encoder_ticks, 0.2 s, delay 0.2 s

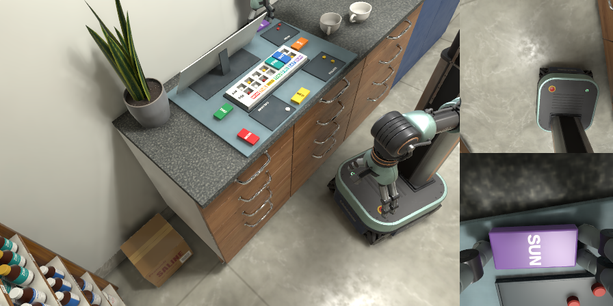R joints 9 50 47 53 -72 133, 368 -668 34, 0 0 -100, -97 -23 0, 70, tips 0 -46 145, 12 41 146, -12 41 146. L joints 20 1 87 1 -108 90, 522 241 124, 0 0 -100, 0 -100 0, 126, tips 0 75 145, 12 -74 147, -12 -74 147. Torso joints 932. Base. Camera 931 496 918, -14 -56 -82, -90 41 -13
2153,2622,2584,2656,1231,3560,70,0,-46,145,12,41,146,-12,41,146,2281,2056,3041,2056,822,3071,126,0,75,145,12,-74,147,-12,-74,147,932,0,0,2048

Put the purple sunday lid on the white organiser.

2138,2632,2607,2667,1225,3573,52,0,-30,144,12,29,145,-12,30,146,2281,2056,3042,2056,822,3071,126,0,75,145,12,-74,147,-12,-74,147,932,0,0,2048
